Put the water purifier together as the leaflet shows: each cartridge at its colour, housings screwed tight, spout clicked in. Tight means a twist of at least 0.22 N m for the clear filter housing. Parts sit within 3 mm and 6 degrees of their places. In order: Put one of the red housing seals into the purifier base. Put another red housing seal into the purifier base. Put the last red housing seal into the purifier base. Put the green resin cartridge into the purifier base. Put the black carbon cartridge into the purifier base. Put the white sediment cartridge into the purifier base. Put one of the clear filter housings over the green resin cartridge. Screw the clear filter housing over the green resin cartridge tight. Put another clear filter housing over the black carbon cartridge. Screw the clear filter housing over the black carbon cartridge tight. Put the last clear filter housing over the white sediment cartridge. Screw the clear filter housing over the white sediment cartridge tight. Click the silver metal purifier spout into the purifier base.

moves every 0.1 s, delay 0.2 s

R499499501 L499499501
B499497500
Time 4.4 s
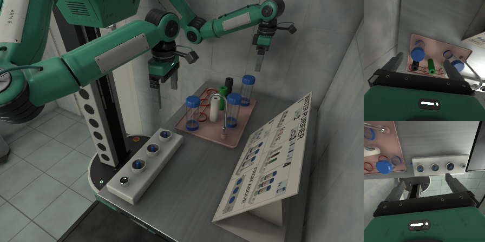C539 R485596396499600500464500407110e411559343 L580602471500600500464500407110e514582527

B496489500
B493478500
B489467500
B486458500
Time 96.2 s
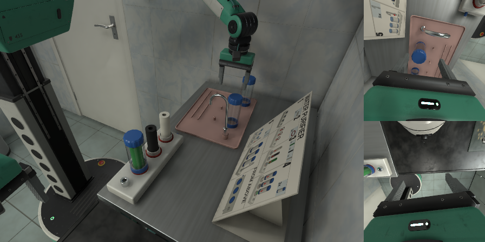C539 R427596292499600500464500407110e336535274 L549606433499600500407499536080e496520504

L506516507500493499500e500508493
L501505503
hold
hold
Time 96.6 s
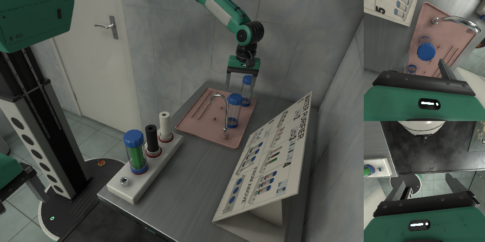C539 R427596292499600500464500407110e336535274 L553614437499600500403499524080e496523502

L497508500
L495517498
L495525498
L496526499
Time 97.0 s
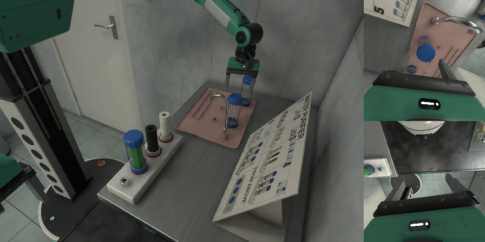C539 R427596292499600500464500407110e336535274 L552617437499600500403499524080e496525501

L497522500
L499515501
L499507501
L499501501
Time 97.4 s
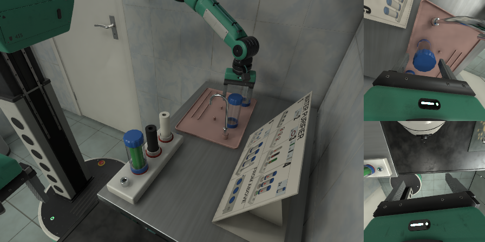C539 R427596292499600501464500407110e336535274 L551628436499600500403499524080e495531499

L499499501
L499499501500500500468
hold
hold
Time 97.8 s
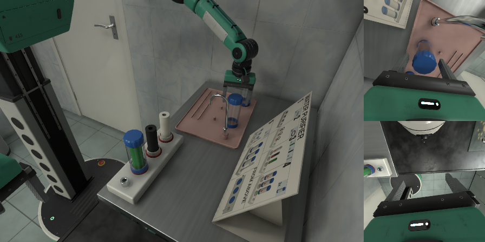C539 R427596292499600501464500407110e336535274 L551628436499600500403499524070e495532498

hold
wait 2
L497485501500498500500e502490501
L494470501500496500500e502480510
L484459502500490500500e502475518
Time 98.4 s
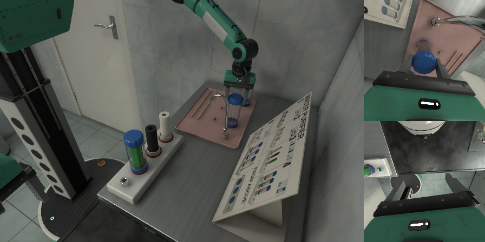C539 R427596292499600501464500407110e336535274 L551627436499600500403499524058e495530499

L472458503500482500500e500474524
L462462503500476500500e497476527
L455470503500472501500e495481527
L451476504500468501500e495485523
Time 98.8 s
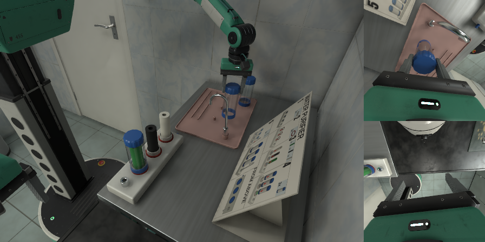C539 R427596292499600501464500407110e336535274 L543611436501600500400501504058e495518510

L449479503500464501500e494488522
L449480501500461500500e495488517
L449481498500460501500e497490510
L450479493500458501500
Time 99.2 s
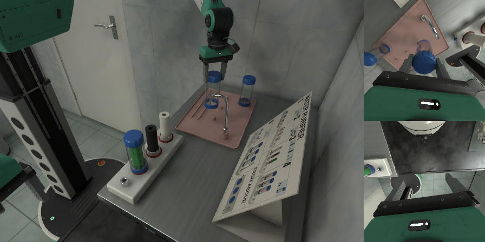C539 R427596292499600501464500407110e336535274 L522600437501600500411500455058e492512521

L452478487500457501500
L455478480500456501500
L458478473500456501500e507494478
L462478468500457501500e509491468
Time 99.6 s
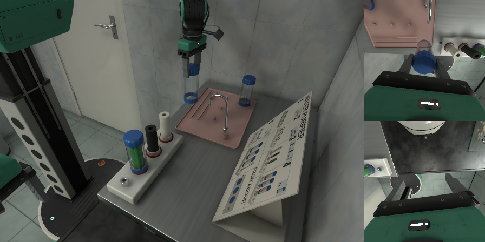C539 R427596292499600500464500407110e336535274 L501592433501600500454500411058e492509521

L467478463501458500500e510491461
L471479459500459500500e509493455
L475481457500461500500e507494453
L478481455499464500500e505494452
